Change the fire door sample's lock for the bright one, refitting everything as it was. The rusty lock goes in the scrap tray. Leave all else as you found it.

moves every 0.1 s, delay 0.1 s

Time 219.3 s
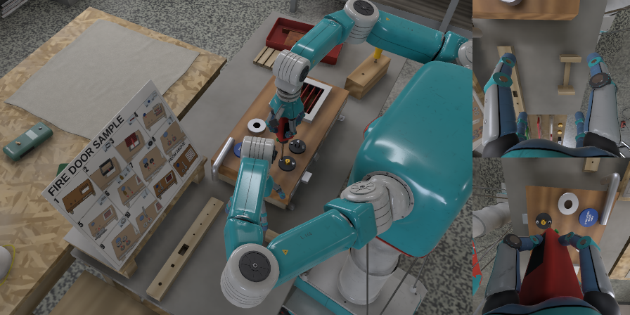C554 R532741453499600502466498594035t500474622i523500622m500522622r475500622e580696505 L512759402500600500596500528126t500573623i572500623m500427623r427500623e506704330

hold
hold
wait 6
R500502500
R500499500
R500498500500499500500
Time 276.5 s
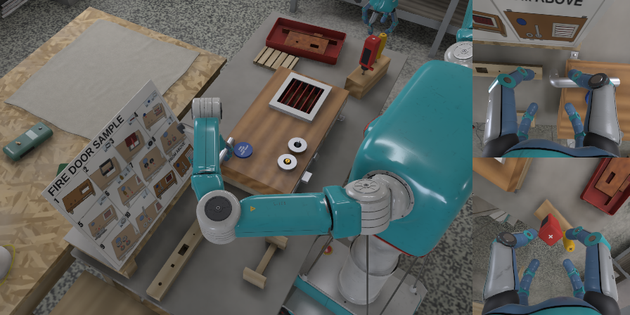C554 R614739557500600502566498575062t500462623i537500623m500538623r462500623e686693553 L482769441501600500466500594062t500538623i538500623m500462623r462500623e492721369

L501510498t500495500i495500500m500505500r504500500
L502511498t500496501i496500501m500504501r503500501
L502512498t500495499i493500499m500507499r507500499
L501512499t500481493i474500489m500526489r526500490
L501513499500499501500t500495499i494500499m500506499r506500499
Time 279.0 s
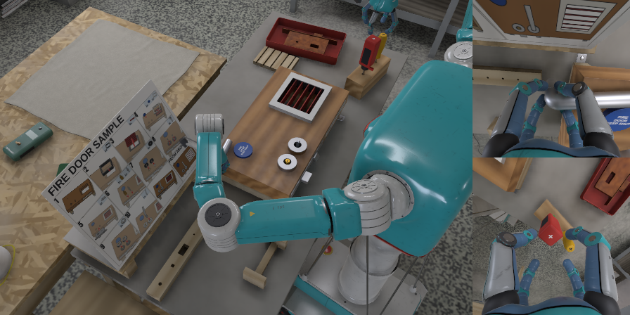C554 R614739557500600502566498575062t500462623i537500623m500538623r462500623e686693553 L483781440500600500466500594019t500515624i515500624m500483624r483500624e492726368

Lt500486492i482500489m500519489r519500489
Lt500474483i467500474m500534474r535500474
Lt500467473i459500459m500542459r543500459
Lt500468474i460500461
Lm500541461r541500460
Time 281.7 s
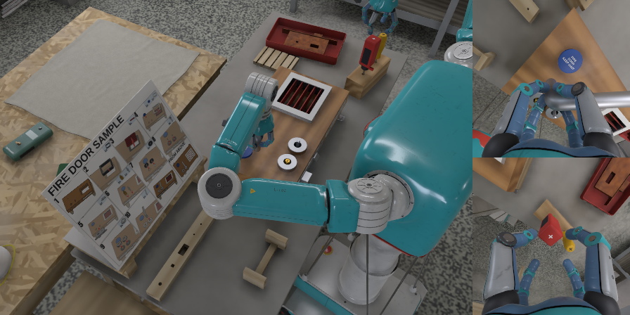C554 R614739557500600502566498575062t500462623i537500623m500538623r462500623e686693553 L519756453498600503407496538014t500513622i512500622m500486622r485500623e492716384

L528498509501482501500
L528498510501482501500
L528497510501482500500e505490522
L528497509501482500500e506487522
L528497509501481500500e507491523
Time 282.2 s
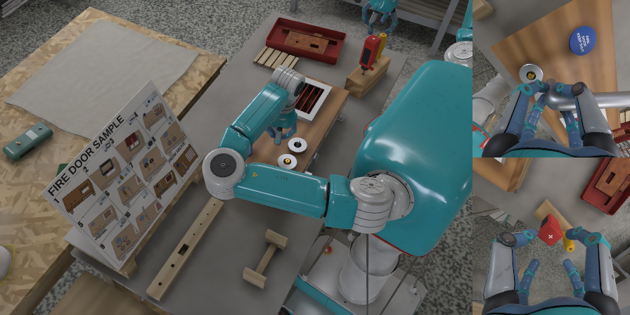C554 R614739557500600502566498575062t500462623i537500623m500538623r462500623e686693553 L532756457495600503400495508014t500513622i512500622m500486622r485500623e495713396

L528498509501481500500e507497523
L528498509502482501500
L526500508501484501500
L523502507501486500500
L515508504501490500500
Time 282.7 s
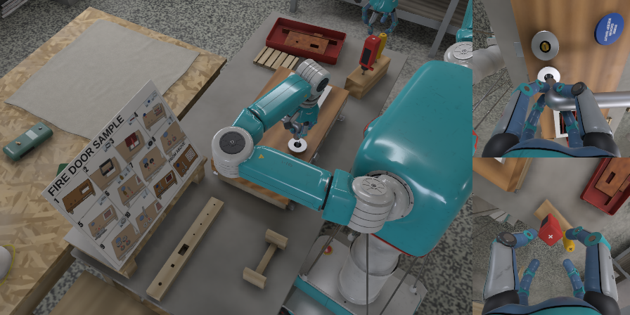C554 R614739557500600502566498575062t500462623i537500623m500538623r462500623e686694553 L546757462494600504403495476014t500513622i512500622m500486622r485500623e499712409

L506512501
L501508500
hold
hold
hold
hold
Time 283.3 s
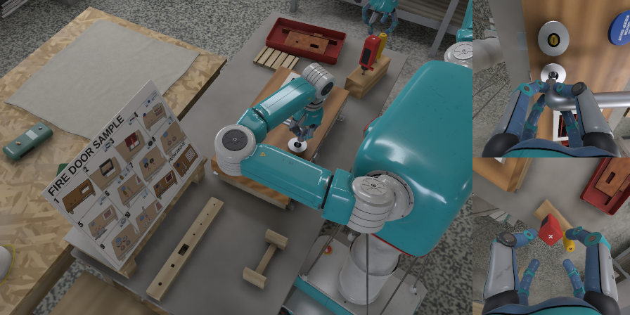C554 R614739557500600502566498575062t500462623i537500623m500538623r462500623e686694553 L548761463494600504404495473014t500513622i512500622m500486622r485500623e500714410

hold
hold
L499501500500500500500
L498504501
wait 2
L501498500
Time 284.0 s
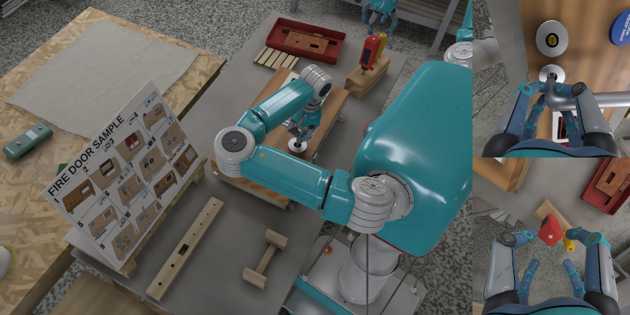C554 R614739557500600502566498575062t500462623i537500623m500538623r462500623e686694553 L547762463494600504404495473014t500513623i512500622m500486622r485500623e500715410

Lt500469476m499541462r541500460
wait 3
L500498500499501499500
L499499500499502499500
L498499501500502499500m499541462
L498499501500501499500m499541462
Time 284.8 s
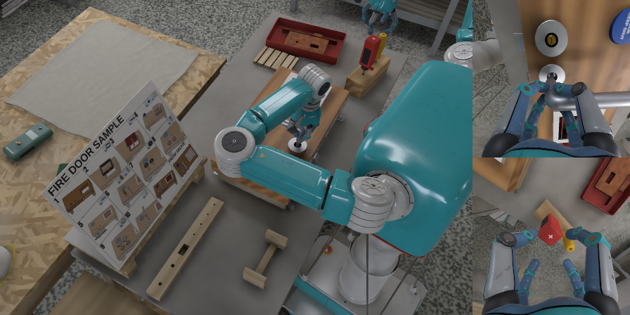C554 R614739557500600502566498575062t500462623i537500623m500538623r462500623e686694553 L547762464496600503403496475014t500513623i512500622m500486622r485500623e500715409

L498500500499501499500m499541462
L499502500m499541462
L500503500m499541462
L501503499m499541462
L501502499m499541462
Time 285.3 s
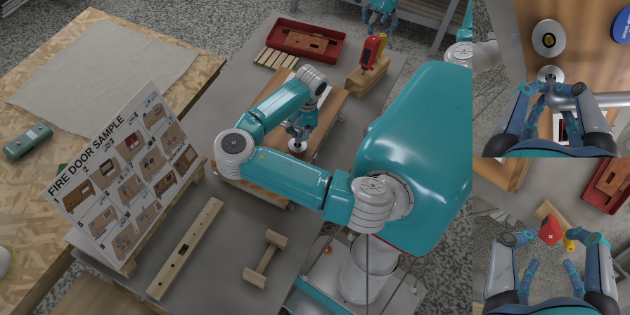C554 R614739557500600502566498575062t500462623i537500623m500538623r462500623e686694553 L546764464497600502403497476014t500513623i512500622m500486622r485500623e500717409

Lm499541462
Lm499541462
Lm499541462
Lm499540462
L500502500m499540462
L500506500m499541462
L500508499m498541462
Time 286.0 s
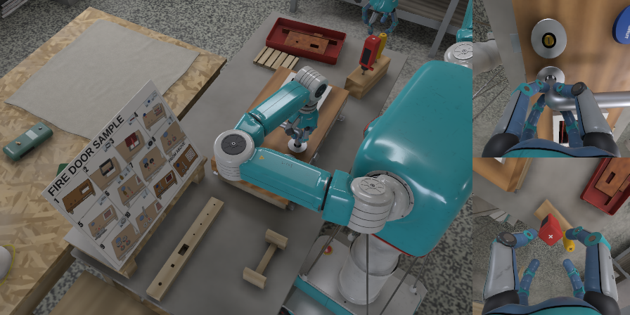C554 R614739557500600502566498575062t500462623i537500623m500538623r462500623e686694553 L546766464497600502403497476014t500513623i512500622m500486622r485500623e500718409

L500507499m498540462
L501507500m498540462
L501508500m498540462
L501508500m498540462
L501510499t499469476m498540463
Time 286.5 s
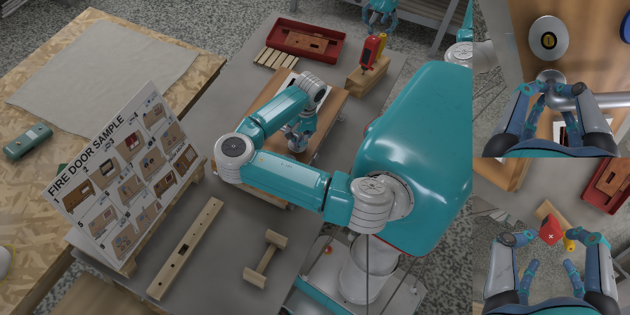C554 R614739557500600502566498575062t500462623i537500623m500538623r462500623e686694553 L546770464496600502403497476014t500513623i512500622m500486622r485500622e500720409

L500510500t500468474m500540462r541500461
hold
hold
L500505500
L501501500
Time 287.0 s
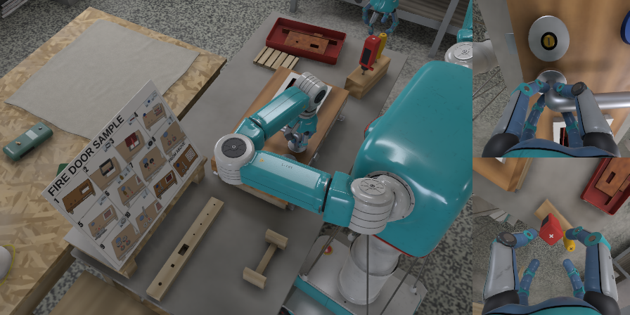C554 R614739557500600502566498575062t500462623i537500623m500538623r462500623e686694553 L546770464496600502403497476014t500513623i512500622m500486622r485500622e499720409

L501498500
L501495500
L501495501
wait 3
L501497500t500482489i476500484m500525484r525500484
L501498500t500499500i499500500m500501500r501500500
Lt500501500i501500500m500499500r499500500
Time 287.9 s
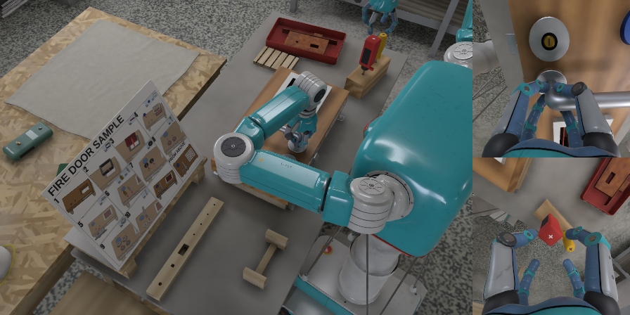C554 R614739557500600502566498575062t500462623i537500623m500538623r462500623e686694553 L546769464497600502403497476015t500513623i513500622m500485622r485500623e499720409

Lt500502500i502500500m500498500r498500500
Lt500503499i503500499m500497499r497500499
Lt500508499i508500499m500492499r493500499
L500499500t500518499i519500500m500483500r484500500
Lt500523500i524500501m500477501r477500501
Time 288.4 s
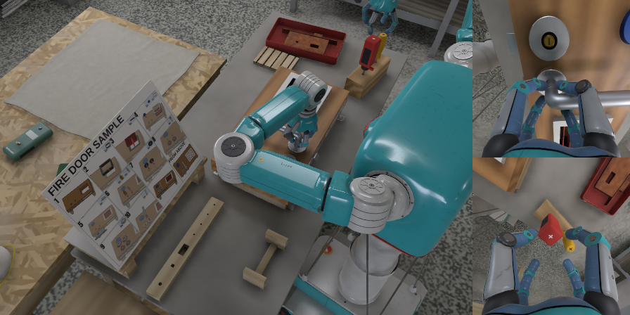C554 R614739557500600502566498575062t500462623i537500623m500538623r462500623e686694553 L546769464496600502403497476041t500528623i526500622m500474622r474500623e500720409

Lt500523500i525500501m500476501r476500500
L501498499r483500500
L501492499t500508500
L500485500
L500476500
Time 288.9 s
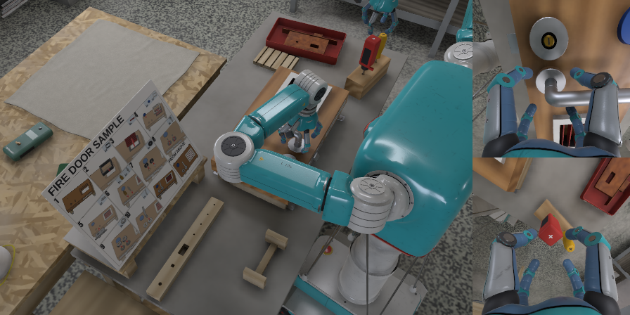C554 R614739557500600502566498575062t500462623i537500623m500538623r462500623e686694553 L546765464497600502403497476080t500547623i546500623m500454623r454500623e499718409

L501468500
L502464499
Re500499500 L504462498500500499500e502471500
L509463495499499498500e503465499
L513467493499498498500e505470501
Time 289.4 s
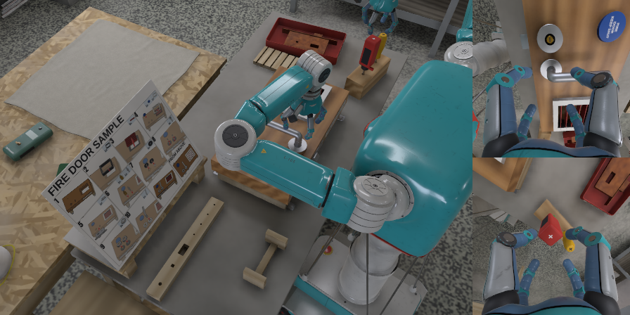C554 R614739557500600502566498575062t500462623i537500623m500538623r462500623e686693553 L549746462498600501403499475080t500547623i546500623m500453623r453500623e500704409

L513477493499498498500e504476499
L511486494499498498500e504480499
L506493496e503487499
Le501495499
hold
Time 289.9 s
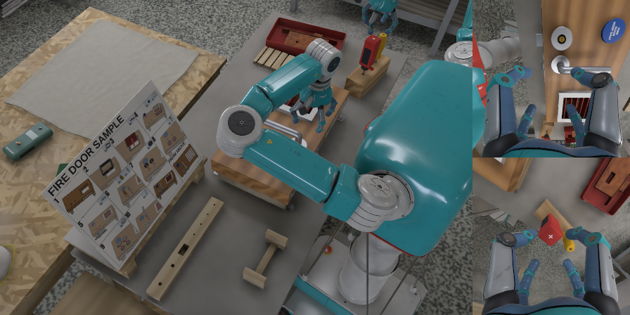C554 R614739557500600502566498575062t500462623i537500623m500538623r462500623e686693553 L552741460500600500404500473080t500547623i546500623m500453623r453500623e502695408

L501499500
hold
hold
hold
hold
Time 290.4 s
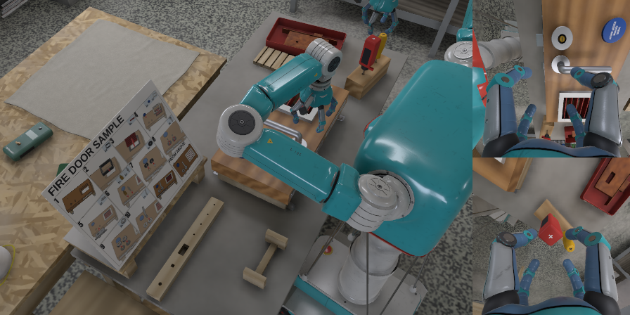C554 R614739557500600502566498575062t500462623i537500623m500538623r462500623e686693553 L552741461500600500404500473080t500547623i546500623m500453623r453500623e502695409

hold
hold
hold
hold
hold
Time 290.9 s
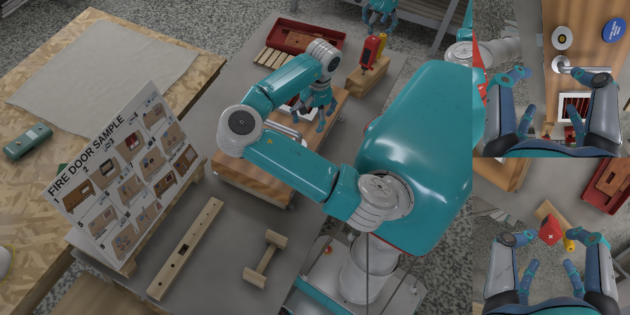C554 R614739557500600502566498575062t500462623i537500623m500538623r462500623e686693553 L552741461500600500404500473080t500547623i546500623m500453623r453500623e502695409

done
